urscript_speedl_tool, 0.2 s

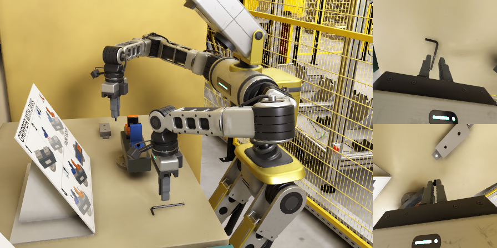R -237 504 1405, 0 100 0, 28 0 96, 9. L -43 568 971, 0 100 0, -28 0 96, 20. Base. Camera 611, 1 36 93, 100 -3 0

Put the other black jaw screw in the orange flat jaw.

speedl(in_tool([-0.102, -0.079, -0.054, 0.00, 0.01, -1.93]), a=5) # right
rq_move(254) # right
speedl(in_tool([0.000, 0.000, 0.000, 0.00, 0.00, 0.00]), a=5) # left
rq_move(208) # left
set_base([0.000, 0.000, 0.00])
